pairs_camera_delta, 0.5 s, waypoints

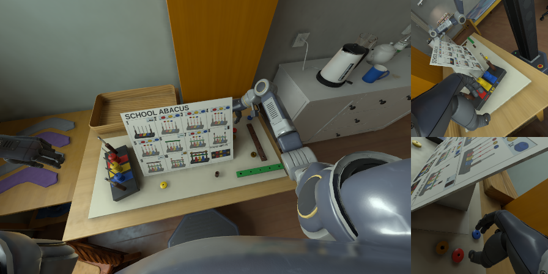R 124 -84 773, 1 54 84, -97 -19 13, 46, tips 15 16 124, 24 77 126, 6 77 126, -10 41 66, -21 39 59. L -534 94 513, 0 53 85, -100 8 -5, 46, tips 15 -16 124, 24 -77 125, 6 -77 125, -10 -40 66, -22 -39 60. Base. Head -11 57. Camera 689, 0 -54 -84

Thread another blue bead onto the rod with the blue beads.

R: position x=-33 y=-5 z=+41 rotation rx=+0.2 ry=-2.0 rz=-2.7 grip=+1 thumb thumb_x=+0 thumb_y=+0 thumb_z=+0 index index_x=+0 index_y=+0 index_z=+0 middle middle_x=+0 middle_y=+0 middle_z=+0 ring ring_x=+0 ring_y=+0 ring_z=+0 little little_x=+0 little_y=+0 little_z=-1 | L: position x=+0 y=+0 z=+0 grip=-1 thumb thumb_x=+0 thumb_y=+0 thumb_z=+0 index index_x=+0 index_y=+0 index_z=+0 middle middle_x=+0 middle_y=+1 middle_z=+0 ring ring_x=+0 ring_y=+0 ring_z=+0 little little_x=+0 little_y=+0 little_z=-1 | base forward=+0 left=+0 turn_left=+0.0 | head pan=-0.2 tilt=+0.0
